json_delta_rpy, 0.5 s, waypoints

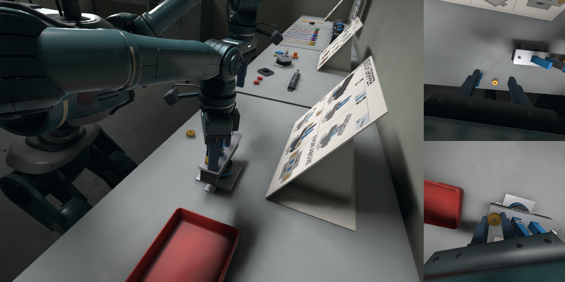R 416 -160 96, 1 0 -100, -30 95 0, 26. L 426 63 181, 0 -1 -100, -30 -95 0, 62. Base. Camera 485 -605 428, -13 83 -54, 98 20 7

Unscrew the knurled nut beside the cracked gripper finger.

{"right": {"position": {"x": 0.1, "y": -0.4, "z": 0.1}, "rotation": {"roll": -0.5, "pitch": 0.2, "yaw": 67.7}, "grip": 0.00}, "left": {"position": {"x": 0.0, "y": -0.1, "z": -0.5}}, "base": {"forward": 0.0, "left": -0.1, "turn_left": 0.0}}
